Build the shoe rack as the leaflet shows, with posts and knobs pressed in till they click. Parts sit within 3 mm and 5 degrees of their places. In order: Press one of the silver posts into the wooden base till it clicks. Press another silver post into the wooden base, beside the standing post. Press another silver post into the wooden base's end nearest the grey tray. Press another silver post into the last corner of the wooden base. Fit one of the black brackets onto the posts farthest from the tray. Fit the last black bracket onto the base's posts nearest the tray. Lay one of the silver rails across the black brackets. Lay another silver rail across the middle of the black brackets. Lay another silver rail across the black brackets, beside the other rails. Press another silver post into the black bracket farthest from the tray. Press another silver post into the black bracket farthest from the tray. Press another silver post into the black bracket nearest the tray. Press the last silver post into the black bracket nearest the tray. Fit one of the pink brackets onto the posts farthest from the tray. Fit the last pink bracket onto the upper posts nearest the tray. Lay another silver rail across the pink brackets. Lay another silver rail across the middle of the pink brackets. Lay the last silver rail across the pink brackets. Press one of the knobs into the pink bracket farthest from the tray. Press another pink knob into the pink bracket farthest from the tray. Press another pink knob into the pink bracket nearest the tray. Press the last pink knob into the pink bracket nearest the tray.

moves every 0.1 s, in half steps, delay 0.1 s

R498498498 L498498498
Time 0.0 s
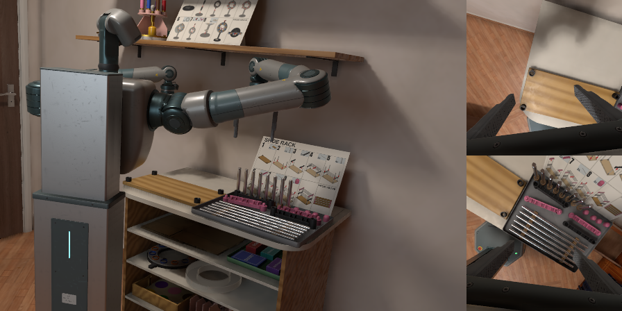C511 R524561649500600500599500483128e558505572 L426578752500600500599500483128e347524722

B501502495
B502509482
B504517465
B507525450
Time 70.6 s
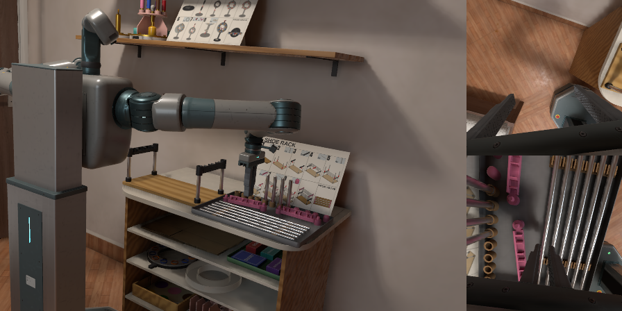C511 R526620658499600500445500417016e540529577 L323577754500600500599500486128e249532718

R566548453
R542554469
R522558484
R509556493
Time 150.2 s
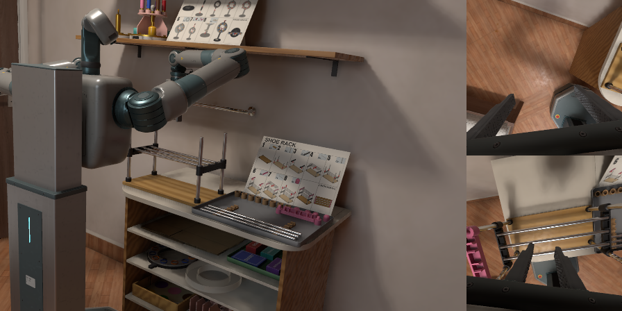C511 R443560721500600501561501421044e500492660 L323577754500600500599500486128e249532718

R629504434500530500500
R629504434500530498500e577510405
R629504434500530498500e570510402
R627504434498530498500e564510401
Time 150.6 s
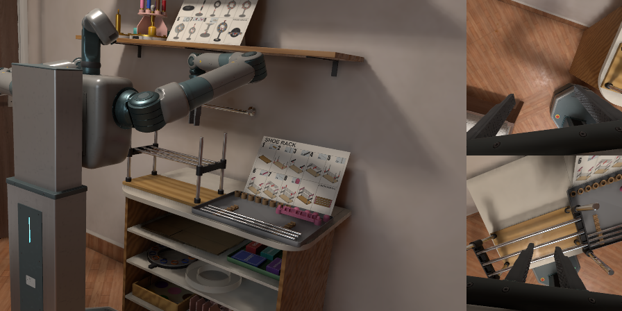C511 R464561710500600501547501412044e515494644 L323577754500600500599500486128e249532718

R627504434498530500500
R627504434498530500500
R629504434500530500500
R627510434500530498500e546526402
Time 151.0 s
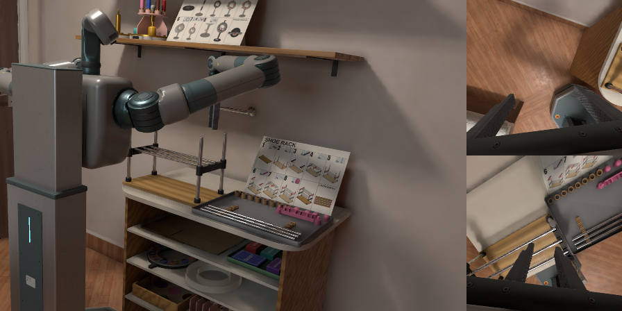C511 R485562700499600500531500405044e526496627 L323577754500600500599500486128e249532718

R628518436500530498500e538526407
R620534439500530498500
R615554442500530500500
R609572445500530500500
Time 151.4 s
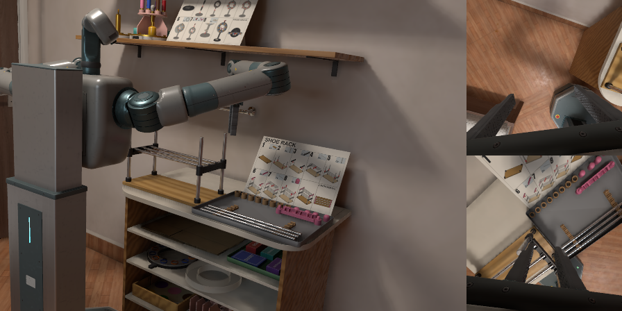C511 R506566690500600500514500401044e533501611 L323577754500600500599500486128e249532718

R605582445500530500500
R601586448500530498500
R601586448500530498500e517548439
R601586448500530498500e512542448
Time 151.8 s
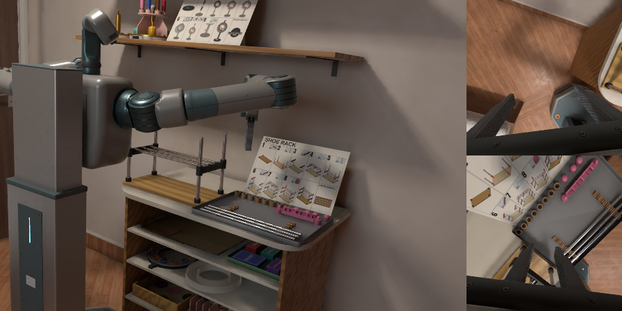C511 R523579681500600500497500400044e538510598 L323577754500600500599500486128e249532718

R601586448500530498500
R601586448500530498500
R601586448500530498500
R599586448500530500500
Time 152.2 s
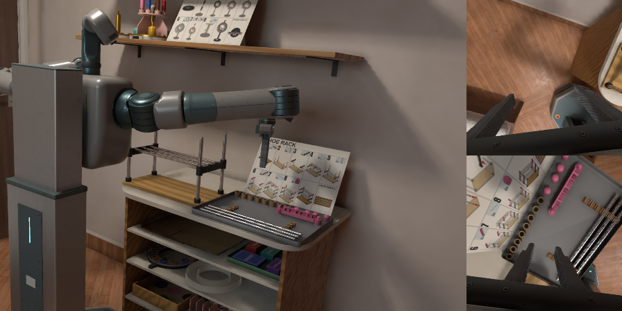C511 R540594673500600500480500402044e540518589 L323577754500600500599500486128e249532718

R601586446500530500500
R601586448500530498500
R601586448502530498500e501530480
R599586448502530498500 Le502498502
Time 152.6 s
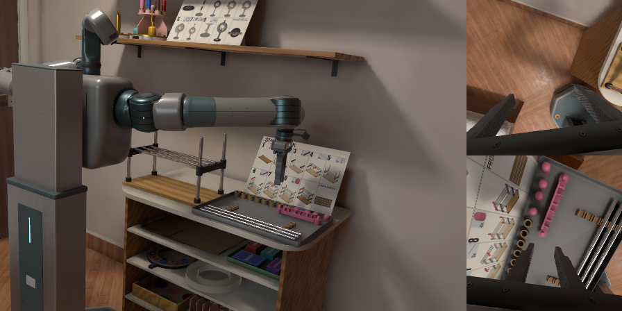C511 R557608665499600499463499407044e541525583 L323577754500600500599500486128e249532718

R599584448502530498500
R588576454500526498500
R569566463500520498500
R543546477500512498500
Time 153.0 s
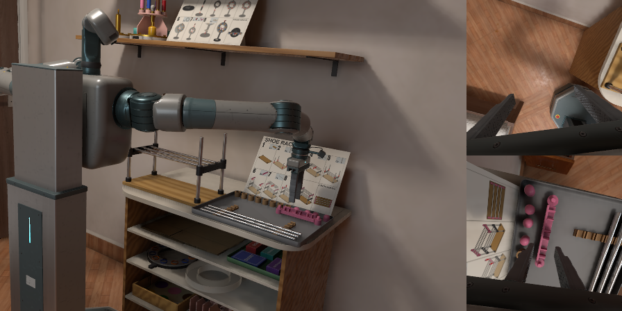C511 R572622657499600500448499414044e541529581 L323577754500600500599500486128e249531718

R521524489
R507508495
hold
hold
